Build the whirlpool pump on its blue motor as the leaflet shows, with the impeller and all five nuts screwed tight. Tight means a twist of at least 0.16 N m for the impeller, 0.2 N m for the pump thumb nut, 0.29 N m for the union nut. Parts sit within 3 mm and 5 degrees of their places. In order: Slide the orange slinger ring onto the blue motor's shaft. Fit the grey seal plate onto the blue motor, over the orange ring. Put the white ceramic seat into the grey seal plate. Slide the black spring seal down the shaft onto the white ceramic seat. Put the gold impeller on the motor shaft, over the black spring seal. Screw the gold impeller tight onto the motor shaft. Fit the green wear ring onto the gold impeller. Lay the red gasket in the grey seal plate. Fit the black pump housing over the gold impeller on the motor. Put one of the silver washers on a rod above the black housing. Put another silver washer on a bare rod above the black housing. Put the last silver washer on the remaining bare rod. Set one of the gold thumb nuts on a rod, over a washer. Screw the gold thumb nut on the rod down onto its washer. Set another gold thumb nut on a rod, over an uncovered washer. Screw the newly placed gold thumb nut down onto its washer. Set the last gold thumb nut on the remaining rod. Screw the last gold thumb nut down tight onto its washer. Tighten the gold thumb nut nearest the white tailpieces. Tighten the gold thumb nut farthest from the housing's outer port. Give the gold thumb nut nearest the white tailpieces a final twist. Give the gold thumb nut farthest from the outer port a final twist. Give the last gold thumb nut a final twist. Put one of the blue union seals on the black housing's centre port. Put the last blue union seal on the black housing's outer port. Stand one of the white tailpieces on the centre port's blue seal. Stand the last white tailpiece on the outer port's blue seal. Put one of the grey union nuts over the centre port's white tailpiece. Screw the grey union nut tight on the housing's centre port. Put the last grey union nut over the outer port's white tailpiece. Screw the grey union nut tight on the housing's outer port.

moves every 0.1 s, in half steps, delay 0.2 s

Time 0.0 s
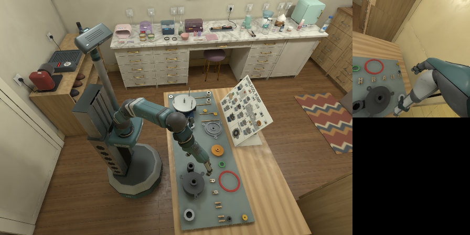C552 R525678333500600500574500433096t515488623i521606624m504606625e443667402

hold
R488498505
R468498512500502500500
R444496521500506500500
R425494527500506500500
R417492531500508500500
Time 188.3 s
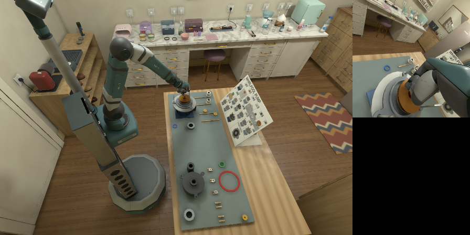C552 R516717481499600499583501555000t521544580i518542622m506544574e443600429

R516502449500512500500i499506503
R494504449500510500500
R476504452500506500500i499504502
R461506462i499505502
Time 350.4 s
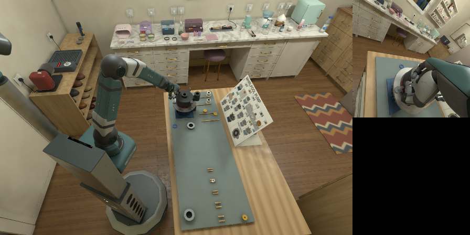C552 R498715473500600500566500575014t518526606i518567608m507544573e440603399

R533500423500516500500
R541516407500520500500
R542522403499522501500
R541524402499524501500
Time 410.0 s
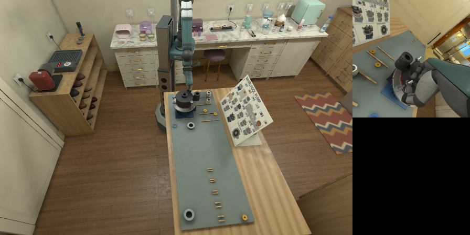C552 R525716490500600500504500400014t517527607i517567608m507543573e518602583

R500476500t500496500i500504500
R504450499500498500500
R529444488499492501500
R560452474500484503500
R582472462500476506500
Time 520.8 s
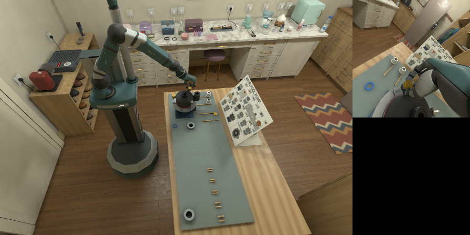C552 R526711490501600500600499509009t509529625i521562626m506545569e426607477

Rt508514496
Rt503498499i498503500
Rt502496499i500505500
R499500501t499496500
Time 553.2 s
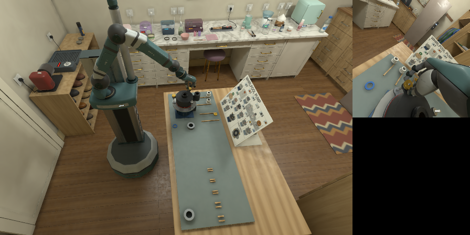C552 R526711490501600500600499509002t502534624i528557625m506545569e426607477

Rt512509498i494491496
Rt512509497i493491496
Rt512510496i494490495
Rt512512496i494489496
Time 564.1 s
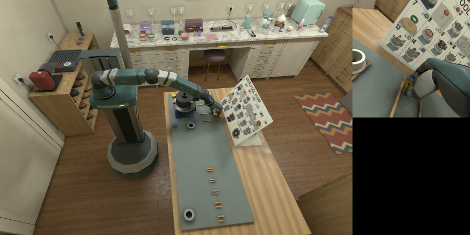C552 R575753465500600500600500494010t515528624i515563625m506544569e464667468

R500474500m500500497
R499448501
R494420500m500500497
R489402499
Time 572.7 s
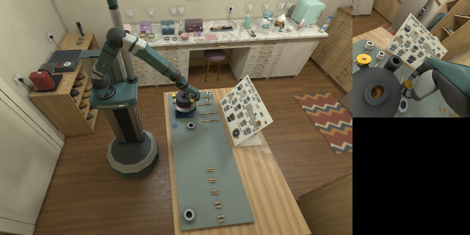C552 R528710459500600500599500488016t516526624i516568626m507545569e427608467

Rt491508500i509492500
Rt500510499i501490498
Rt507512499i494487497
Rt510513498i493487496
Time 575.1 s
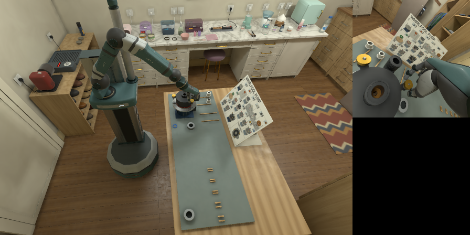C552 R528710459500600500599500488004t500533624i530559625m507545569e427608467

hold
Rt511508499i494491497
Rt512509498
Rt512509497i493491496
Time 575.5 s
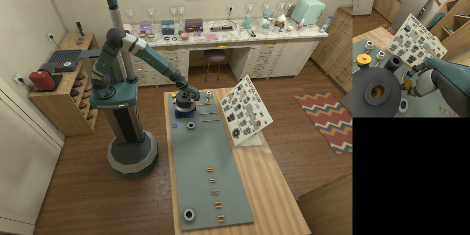C552 R528710459500600500599500488004t503534625i528559625m507545569e427608467

Rt512511496i493490496
Rt512512496i494489496
Rt511513496i496488496
hold
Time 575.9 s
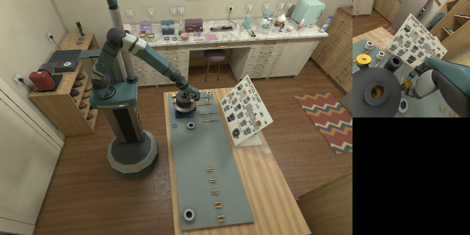C552 R528710459500600500599500488009t510530625i520563626m507545569e427608467

Rt504500500i498501500
Rt502497500i499503500
Rt501496499i499504499
Rt497497499i502503499
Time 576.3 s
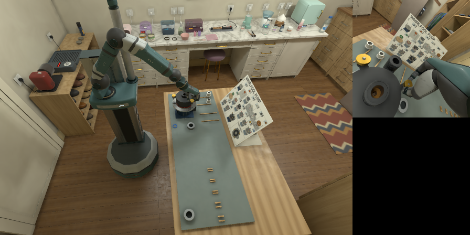C552 R528710459500600500599500488012t516528625i516565626m507545569e427608467

Rt490499500i508500500
Rt485504500i514496500
Rt485507500i514493500
Rt492508500i507492500
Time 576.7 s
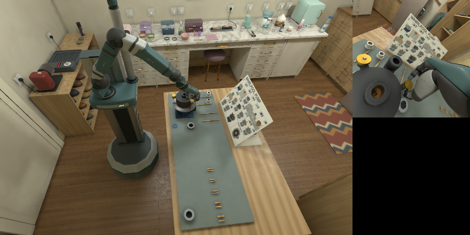C552 R528710459500600500599500488016t511525624i521568626m507545569e427608467

Rt501510500i499490499
Rt509513499i494487497
Rt510513498i493488496
Rt511508499i494491497
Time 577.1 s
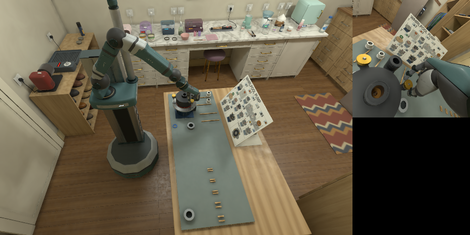C552 R528710459500600500599500488003t501534625i530558625m507545569e427608467

R500500500t511507499i494492497
Rt512508498i494491496
Rt512509497i494491496
Rt512510496i494490495
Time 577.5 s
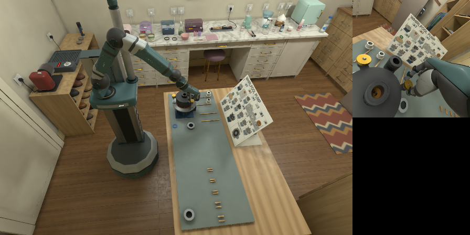C552 R528710459500600500599500488005t504533625i526559626m507545569e427608467

Rt512512496i494489496
Rt511513496i495488496
Rt510514496
hold
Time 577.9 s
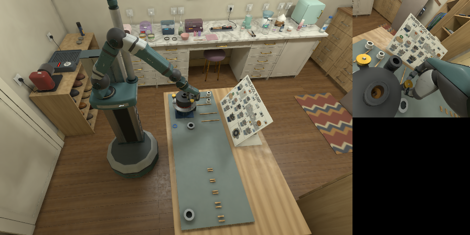C552 R528711459500600500599500488009t510530625i520563626m507545569e427608467

Rt503498500i499502500
Rt501495500i498505500
Rt499496499i500504499
Rt493498499i506502499
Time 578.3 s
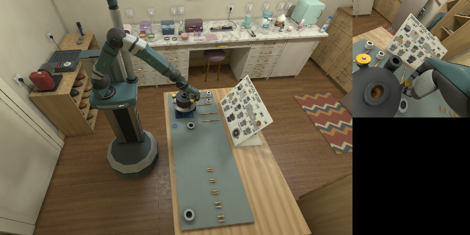C552 R528711459500600500599500488012t517528625i515565626m507545569e427608467

Rt486502500i512498500
Rt484506500i514494500
Rt489508500i510492500
Rt498510499i503491499
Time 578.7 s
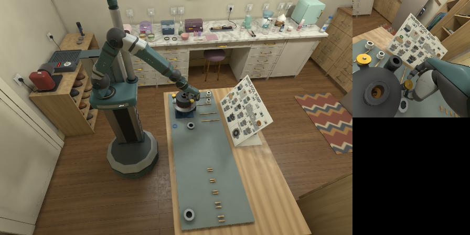C552 R528711459500600500599500488016t510526624i521568625m507545569e427608467

Rt507512499i496488498
Rt510513498i493487496
Rt511508499i494491497
hold
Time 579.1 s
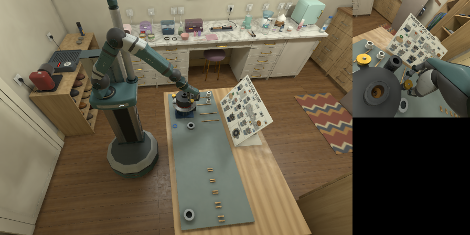C552 R528710459500600500599500488002t502535624i529558625m507545569e427608467

Rt512508499i495492497
Rt512509498i494491496
Rt512510497i493491496
Rt512511496i493490496
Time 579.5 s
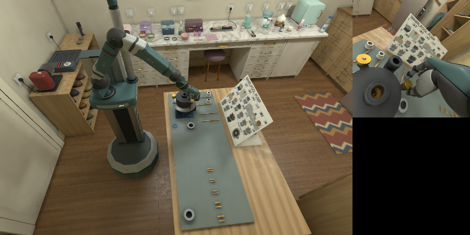C552 R528710459500600500599500488005t504533625i527560626m507545569e427608467

Rt512512496i494489496
Rt511513496
hold
Rt503499500i498501500
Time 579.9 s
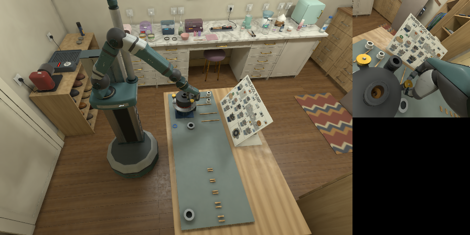C552 R528710459500600500599500488010t513529625i518564626m507545569e427608467

Rt502496500i498504500
Rt501496500i498504500
Rt496497499i503503499
Rt489500499i510499499
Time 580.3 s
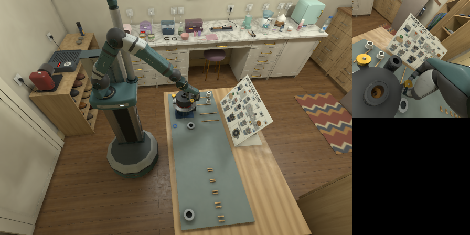C552 R528710459500600500599500488014t517527625i515567626m507545569e427608467

Rt484505500i514495500
Rt486507500i513493500
Rt494509500i506492500
Rt503511499i498490498
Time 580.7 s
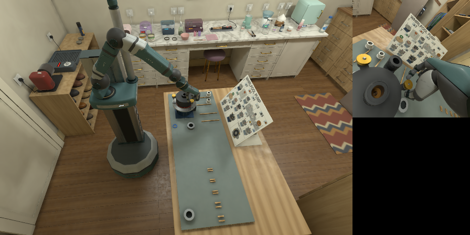C552 R528710459500600500599500488013t504527625i527565626m507545569e427608467

Rt509513499i493487497
Rt512509499i494490497
Ri495491497
Rt512508499i495491497
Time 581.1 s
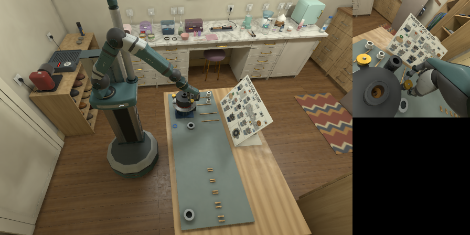C552 R528710459500600500599500488002t501535624i528558625m507545569e427608467

Rt511509498i494491496
Rt512509497i494491496
Rt512511496i493490495
Rt512512496i494489496
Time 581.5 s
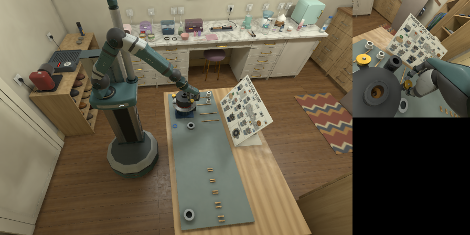C552 R528710459500600500599500488006t505532625i525561626m507545569e427608467

Rt511513496i495488496
hold
Rt504500500i497500500
Rt503497499i499503500
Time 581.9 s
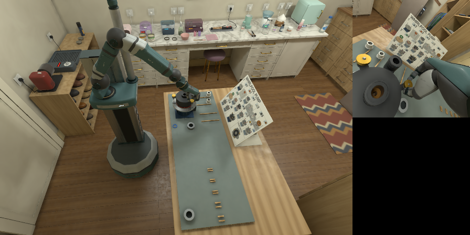C552 R528711459500600500599500488010t514530625i517564626m507545569e427608467

Rt502496499i499504499
Rt498497499i501503499
R499502499t491499500i507501500
Rt485503500i513497500
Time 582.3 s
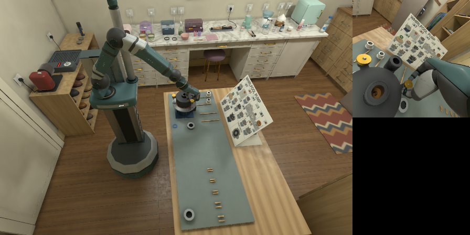C552 R528710459500600500599500488015t517526624i515567625m507545569e427608467

R500500500t485507500i515493500
Rt491508500i509492500
Rt500510500i501491499
Rt507512499i494488497
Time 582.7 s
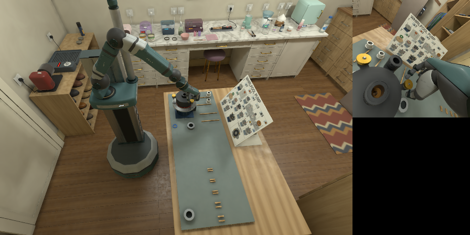C552 R528711459500600500599500488010t501529624i530564626m507545569e427608467

Rt510513498i493487496
Rt511508499i494491497
Rt512507499
Ri494491496
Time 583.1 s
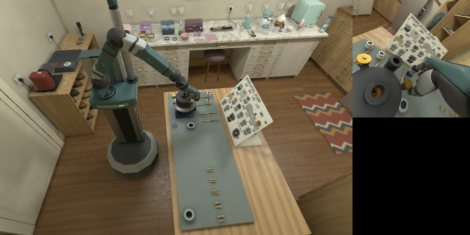C552 R528711459500600500599500488001t501535624i529558625m507545569e427608467

Rt512509497i494491496
Rt512510497i493490496
Rt512511496i493490496
Rt512512496
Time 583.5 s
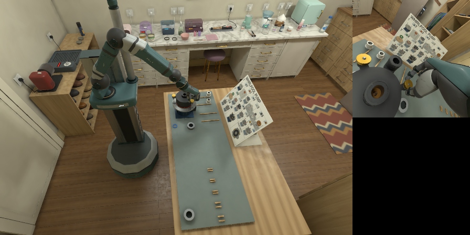C552 R528711459500600500599500488007t506531625i524561626m507545569e427608467

Ri497487496
Ri499487496
Rt502499500i498501500
Rt501496500i499504500
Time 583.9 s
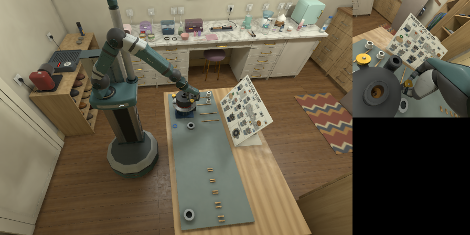C552 R528711459500600500599500488010t515529625i516564626m507545569e427608467

Rt500496500i500504500
Rt495497500i505502500
Rt488501500i511499500
Rt484505500i514495500
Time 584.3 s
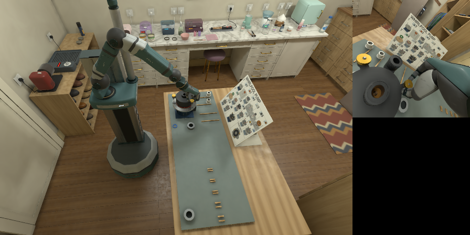C552 R528711459500600500599500488016t516526625i515568626m507545569e427608467

Rt488508499i512493499
Rt496509499i504491499
Rt505512499i497489498
Rt509513499i493487497
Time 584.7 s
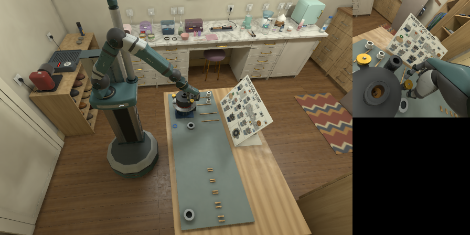C552 R528711459500600500599500488010t501529625i529564626m507545569e427608467

Rt511508499i494491497
hold
Rt512508498i495491496
Rt511509498i494491496
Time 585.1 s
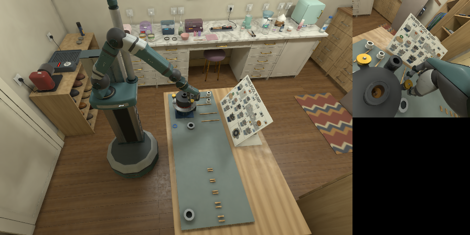C552 R528711459500600500599500488003t503534624i528559626m507545569e427608467

Rt512510497i493491496
Rt512511497i493490496
Rt512512496i494489496
hold
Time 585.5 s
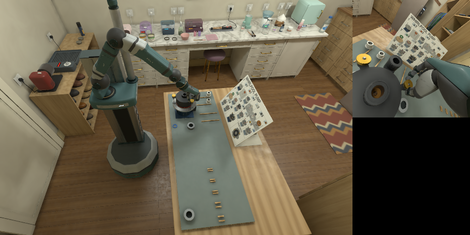C552 R528711459500600500599500488008t508531625i523562626m507545569e427608467

Rt509514495i498487496
Rt504500499i498500500
Rt502497500i498503500
Rt501496500i499504500
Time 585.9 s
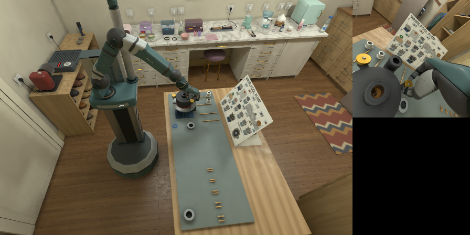C552 R528711459500600500599500488010t516529625i516564626m507545569e427608467

Rt497497500i502503500
Rt490499500i509500500
Rt485504500i514496500
Rt485507500i514493500
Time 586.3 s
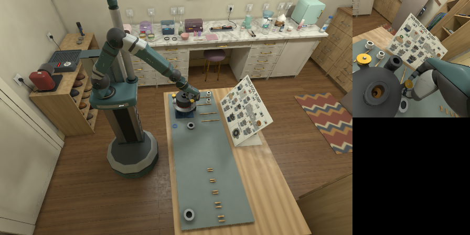C552 R528711459500600500599500488016t515526624i516568626m507545569e427608467

Rt492508499i507492499
Rt501510499i499490498
Rt509513499i494487497
Rt510512498i493488496
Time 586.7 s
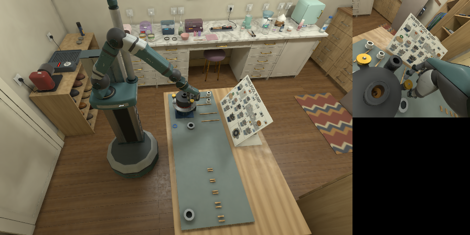C552 R528711459500600500599500488006t500532624i531560626m507545569e427608467

Rt511508499i494491497
Rt511507499
Rt512508498i494491496
Rt512509498i494491496
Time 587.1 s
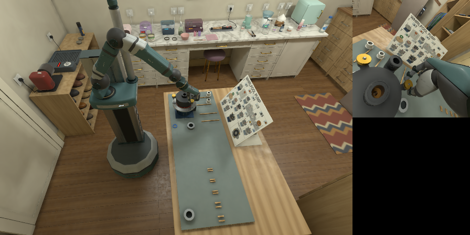C552 R528711459500600500599500488003t503534624i527559626m507545569e427608467

Rt512510497i493490496
Rt512511496
Rt511513496i495488496
Rt510514496
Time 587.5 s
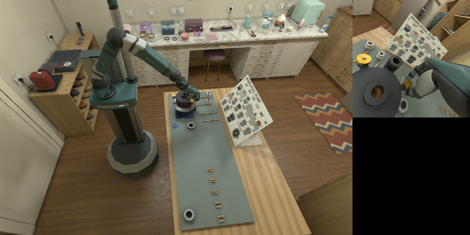C552 R528711459500600500599500488009t509530625i521563626m507545569e427608467

hold
Rt503498499i499502499
Rt502495499i499505499
Rt499496499
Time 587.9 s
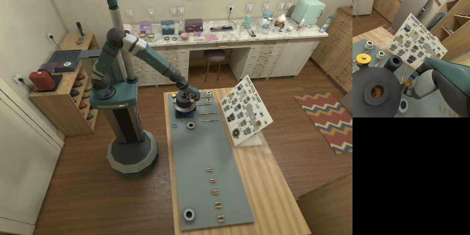C552 R528711459500600500599500488011t516529625i515564626m507545569e427608467

Rt493498500i506502500
Rt486502500i512498500
Rt484506500i515494500
Rt489508500i510492500
